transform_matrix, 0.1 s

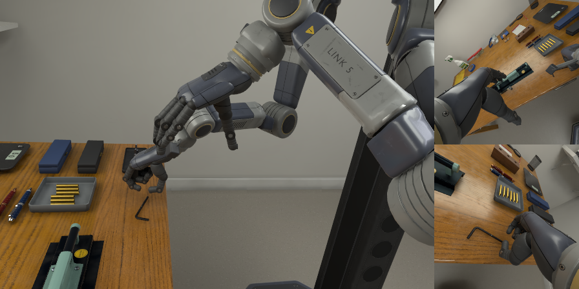R 517 -39 26, 0 0 -100, 95 -31 0, 8, tips 18 30 106, 18 63 108, 6 44 74, -10 40 66, -22 39 59. L 431 200 271, 0 0 -100, -100 0 0, 96, tips 15 12 123, 21 -106 124, 4 -106 125, -13 -107 122, -28 -104 102. Camera 509 690 486, -20 -90 -40, -98 18 10
right matrix: 0.309 0.951 0.001 0.517 0.951 -0.309 0.002 -0.039 0.002 0.001 -1.000 0.026; gripper: 0.008; thumb: 0.018 0.030 0.106; index: 0.018 0.063 0.108; middle: 0.006 0.044 0.074; ring: -0.010 0.040 0.066; little: -0.022 0.039 0.059
left matrix: -0.001 -1.000 -0.002 0.431 -1.000 0.001 -0.001 0.200 0.001 0.002 -1.000 0.271; gripper: 0.096; thumb: 0.015 0.012 0.123; index: 0.021 -0.106 0.124; middle: 0.004 -0.106 0.125; ring: -0.013 -0.107 0.122; little: -0.028 -0.104 0.102

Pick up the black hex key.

right matrix: 0.312 0.950 -0.001 0.515 0.950 -0.312 0.000 -0.041 0.000 -0.001 -1.000 0.026; thumb: 0.017 0.031 0.106; index: 0.018 0.063 0.107; middle: 0.006 0.044 0.075; little: -0.021 0.039 0.060
left matrix: 0.000 -1.000 -0.001 0.432 -1.000 0.000 0.000 0.201 0.000 0.001 -1.000 0.271
